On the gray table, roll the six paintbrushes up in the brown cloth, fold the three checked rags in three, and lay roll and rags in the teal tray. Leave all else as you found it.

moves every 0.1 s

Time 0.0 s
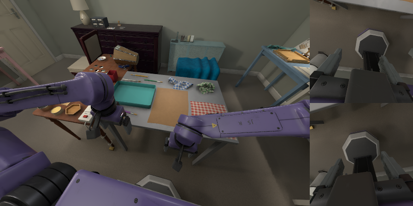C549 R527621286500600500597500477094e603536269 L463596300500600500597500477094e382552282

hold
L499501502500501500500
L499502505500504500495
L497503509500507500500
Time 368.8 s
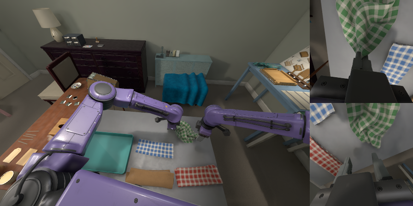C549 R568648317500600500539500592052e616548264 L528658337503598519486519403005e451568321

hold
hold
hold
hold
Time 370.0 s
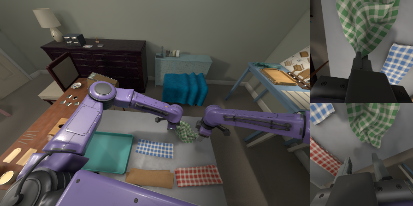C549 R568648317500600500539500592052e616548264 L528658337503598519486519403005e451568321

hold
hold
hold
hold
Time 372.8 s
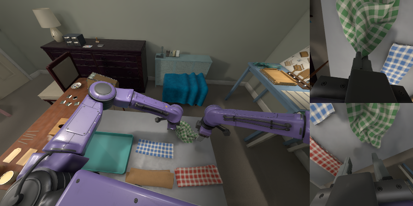C549 R568648317500600500539500592052e616548264 L528658337503598519486519403005e451568321

L500493497
L500488494499500500500
L500485492498500501500
L501480489497500501500e498490499
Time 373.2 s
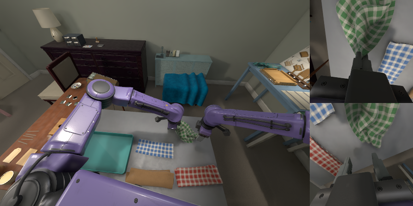C549 R568648317500600500539500592052e616548264 L528654335503598517485517403005e450566321

L501477488497500501500e497489499
L501474487497499501500e496488499
L501473486496499501500
L501473486496500500500
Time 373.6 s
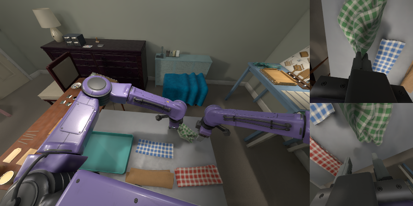C549 R568648317500600500539500592052e616548264 L529645330502599513486514402005e449562321

L501474486496500500500
L501477488497500501500
L501480489497500501500
L501485491
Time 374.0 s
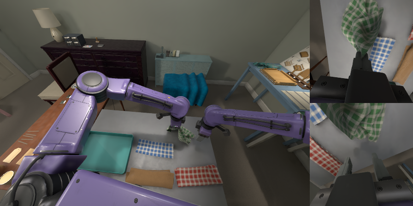C549 R568648317500600500539500592052e616548264 L529638326501600510486510401005e449557320

L500489494498500500500
L500493497
hold
hold
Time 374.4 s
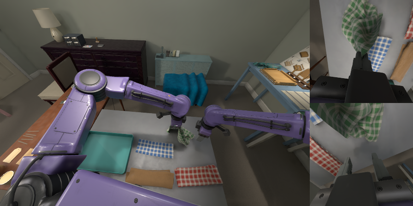C549 R568648317500600500539500592052e616548264 L529635325501600508486508401005e448555319

hold
hold
hold
hold
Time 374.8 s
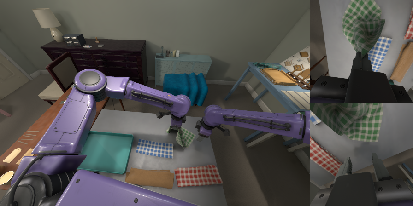C549 R568648317500600500539500592052e616548264 L529635325501600508486508401005e448555319

hold
hold
hold
hold
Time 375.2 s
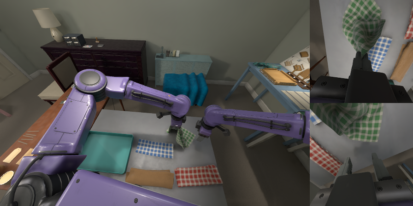C549 R568648317500600500539500592052e616548264 L529635325501600508486508401005e448555319

hold
hold
hold
hold
hold
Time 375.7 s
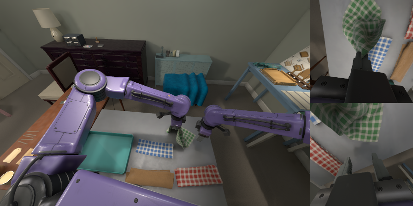C549 R568648317500600500539500592052e616548264 L529635325501600508486509401005e448555319

hold
hold
hold
hold
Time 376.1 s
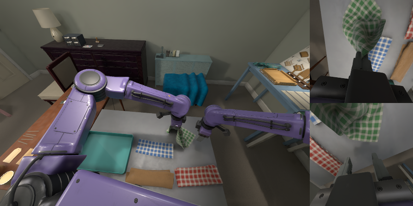C549 R568648317500600500539500592052e616548264 L529635325501600508486509401005e448555319

hold
hold
hold
hold
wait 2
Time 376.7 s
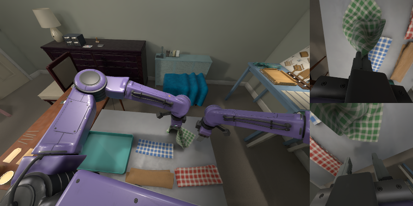C549 R568648317500600500539500592052e616548264 L529635325501600508486509401005e448555319

hold
hold
hold
hold
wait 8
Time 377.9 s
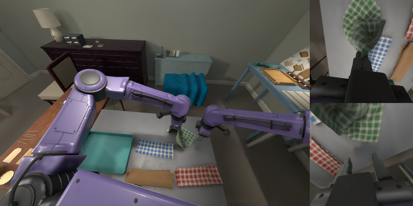C549 R568648317500600500539500592052e616548264 L529635325501600508486509401005e448555319

hold
hold
hold
hold
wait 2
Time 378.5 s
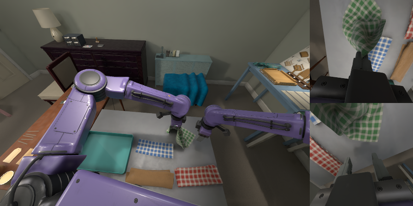C549 R568648317500600500539500592052e616548264 L529635325501600508486509401005e448555319

hold
hold
hold
hold
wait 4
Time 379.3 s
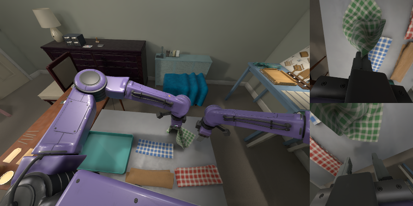C549 R568648317500600500539500592052e616548264 L529635325501600509486509401005e448555319

hold
hold
hold
hold
hold
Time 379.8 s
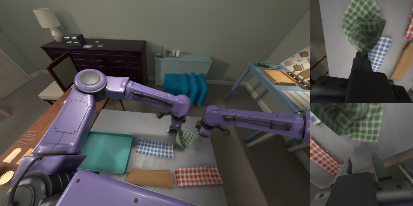C549 R568648317500600500539500592052e616548264 L529635325501600508486508401005e448555319

hold
hold
hold
hold
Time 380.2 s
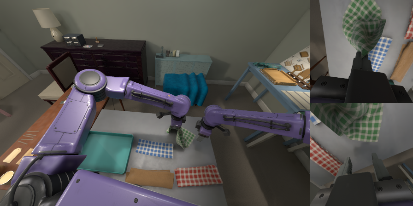C549 R568648317500600500539500592052e616548264 L529635325501600508486508401005e448555319

hold
hold
hold
hold
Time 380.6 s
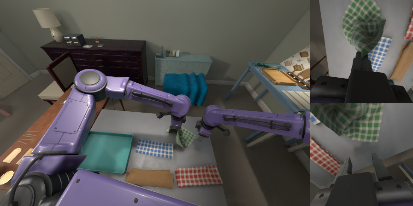C549 R568648317500600500539500592052e616548264 L529635325501600508486508401005e448555319

hold
hold
hold
hold
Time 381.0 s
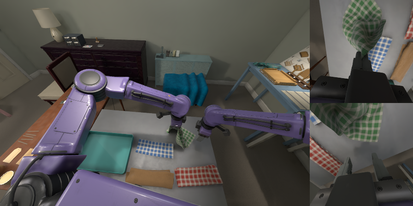C549 R568648317500600500539500592052e616548264 L529635325501600508486509401005e448555319

hold
hold
hold
hold
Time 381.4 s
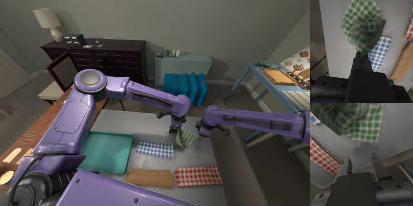C549 R568648317500600500539500592052e616548264 L529635325501600508486509401005e448555319

hold
hold
hold
hold
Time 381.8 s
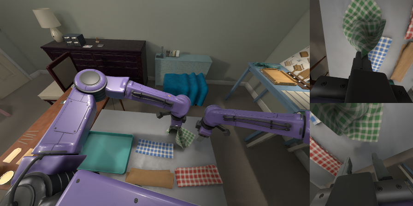C549 R568648317500600500539500592052e616548264 L529635325501600508486509401005e448555319

hold
hold
hold
hold
hold
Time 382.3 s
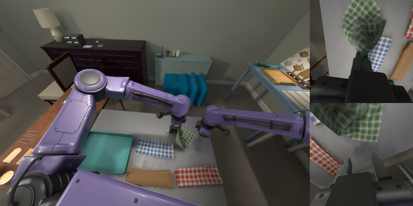C549 R568648317500600500539500592052e616548264 L529635325501600509486509401005e448555319

hold
hold
hold
hold
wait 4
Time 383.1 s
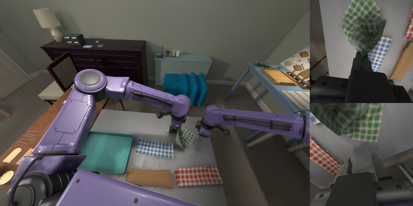C549 R568648317500600500539500592052e616548264 L529635325501600508486509401005e448555319

hold
hold
hold
hold
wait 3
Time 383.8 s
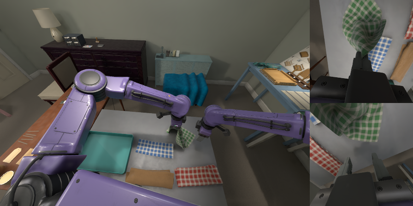C549 R568648317500600500539500592052e616548264 L529635325501600508486509401005e448555319

R500500499500500501497
R499500498501501502500 L500499500
R498501497502502504500 L501498500
R497502495504502506500 L502496501499500500500
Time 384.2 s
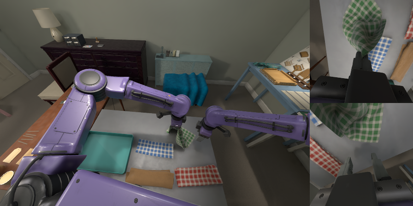C549 R568648316497600502541500591049e617549263 L529635325501600508486508401005e448555319

R497503494506503509496 L503494501e501501500
R496504491507504512500 L503493502499500501500e502501500
R495504490508505514497 L504492502498500501500
R494504489509506516500 L504491502
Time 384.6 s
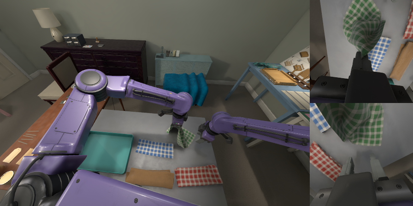C549 R566649313483598511545498589042e624552255 L530632326501600506486506401005e449555319

R493504489510506516497 L505490502498500500500
R493504488510506516500 L504490502498500500500
R493504488510506516497 L504491502498500500500
R494503489509506516500e516526460 L504491502498500500500
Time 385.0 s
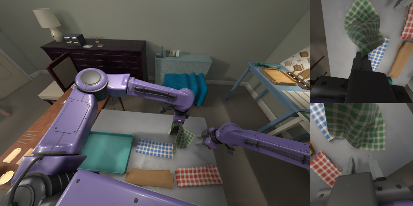C549 R564651309466591524552497585036e631559243 L532629327501600504486504401005e450554319

R494503489509506516497e514527458 L505491502498500500500
R494502489509506516500 L505491502
R495502489510506515500 L504491502498500501500
R495502490509505514500 L503492502
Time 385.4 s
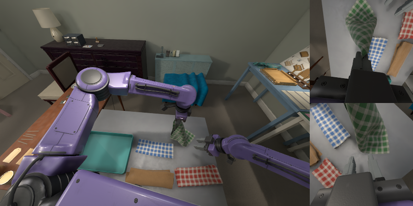C549 R562651305452580537559498581033e635568229 L534626327500600502486502401005e452553319

R496502491507504512497 L503492502498500500500
R497502493505503509500 L502494501
R498501495504502507500 L502496501
L501498501
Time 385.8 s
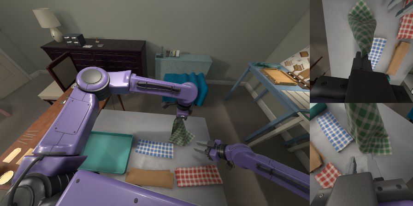C549 R561652303445571543561500579030e636573220 L534624328500600500486500401005e452552318

R499500499501501502500
hold
hold
hold
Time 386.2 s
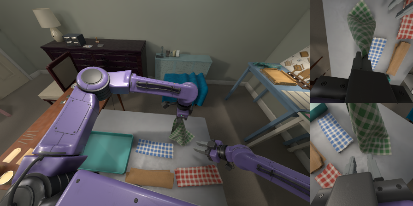C549 R561652303444571544562500578030e636573219 L535624328500600500486500401005e453552318

hold
hold
hold
hold
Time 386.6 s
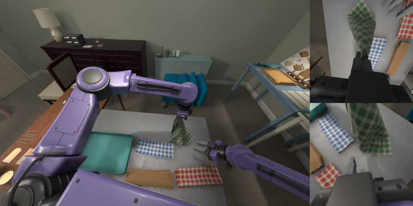C549 R561652303444571544562500578030e636573219 L535624328500600500486500401005e453552318

hold
hold
hold
hold
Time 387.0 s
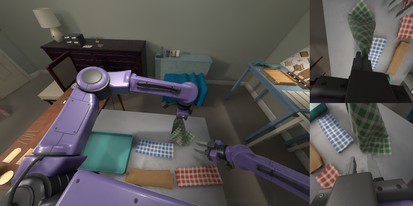C549 R561652303444571544562500578030e636573219 L535624328500600500486500401005e453552318

hold
hold
hold
hold
hold
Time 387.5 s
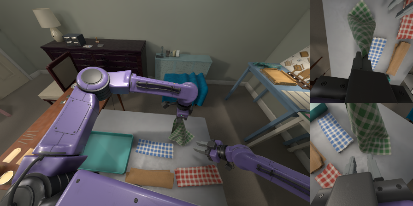C549 R561652303444571544562500578030e636573219 L535624328500600500486500401005e453552318

hold
hold
hold
hold
